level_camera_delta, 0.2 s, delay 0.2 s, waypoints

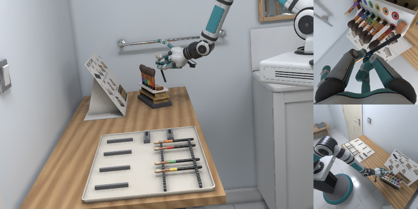R -15 362 2074, -82 32 48, -53 -8 -84, 12, tips 0 -9 148, -20 7 93, 9 13 148, -9 14 149, -109 -35 131. Base. Camera 571, -3 26 97, 100 10 0

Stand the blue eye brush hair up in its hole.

R470510630527503525488t500503499i500500500m500498499r500498499l499500499 B501500500
